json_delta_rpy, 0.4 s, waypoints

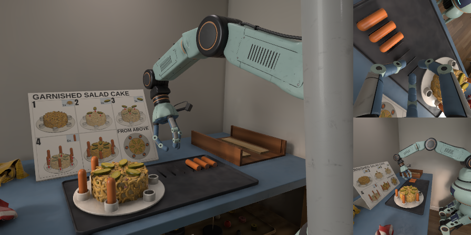R 526 61 93, -48 -2 -88, -36 91 18, 30, tips 0 -24 147, 20 12 146, -20 12 146. Base. Camera -219 473 352, 85 -49 -19, -49 -87 1

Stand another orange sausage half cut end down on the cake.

{"arm": {"position": {"x": 0.9, "y": -64.7, "z": -25.1}, "rotation": {"roll": 4.9, "pitch": 6.2, "yaw": 4.9}, "thumb": {"thumb_x": 0.0, "thumb_y": 0.1, "thumb_z": 0.0}, "index": {"index_x": 0.0, "index_y": -0.1, "index_z": 0.0}, "middle": {"middle_x": -0.6, "middle_y": 0.3, "middle_z": 0.0}}, "base": {"forward": -0.1, "left": 0.0, "turn_left": 0.0}}
